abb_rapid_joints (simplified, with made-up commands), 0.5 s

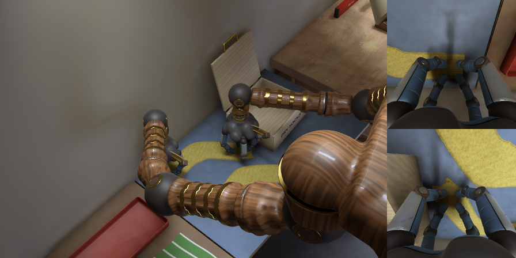R joints 50 35 -83 89 35 -93 -17, 639 -199 26, -1 0 -100, 63 78 0, 36, tips 0 -28 179, 27 0 179, 0 27 179, -27 0 179. L joints 16 58 -88 54 62 -73 0, 773 69 27, -1 0 -100, -74 67 0, 36, tips 0 28 179, 28 0 179, 0 -28 178, -28 0 179. Torso joints 553. Base. Camera -127 717 1471, 50 -45 -74, -72 -69 -7
T_ROB_R: MoveAbsJ [49.6,34.7,-83.1,88.7,34.6,-93.0,-17.2], v10, fine, tool0;
T_ROB_R: g_MoveTo 35.6;
T_ROB_R: Set_thumb [0.0,-27.8,178.6];
T_ROB_R: Set_index [27.4,0.0,178.7];
T_ROB_R: Set_middle [0.0,27.4,178.7];
T_ROB_R: Set_ring [-27.4,0.0,178.7];
T_ROB_L: MoveAbsJ [15.9,57.6,-88.0,54.3,62.1,-73.1,0.0], v10, fine, tool0;
T_ROB_L: g_MoveTo 36.3;
T_ROB_L: Set_thumb [0.0,28.2,178.7];
T_ROB_L: Set_index [28.2,0.0,179.0];
T_ROB_L: Set_middle [0.0,-27.8,178.3];
T_ROB_L: Set_ring [-27.7,0.0,179.1];
Set_torso [553.3];
Set_base [0.0,0.0,0.0];

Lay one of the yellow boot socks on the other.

T_ROB_R: MoveAbsJ [49.9,34.2,-83.5,87.9,33.9,-91.7,-17.7], v20, fine, tool0;
T_ROB_R: g_MoveTo 35.9;
T_ROB_R: Set_index [27.3,0.0,178.6];
T_ROB_R: Set_middle [0.0,27.3,178.6];
T_ROB_R: Set_ring [-27.3,0.0,178.6];
T_ROB_L: MoveAbsJ [15.4,56.9,-87.9,53.1,61.5,-72.0,-0.4], v20, fine, tool0;
T_ROB_L: Set_index [28.1,0.0,178.4];
T_ROB_L: Set_middle [0.0,-28.1,178.4];
T_ROB_L: Set_ring [-28.2,0.0,178.4];
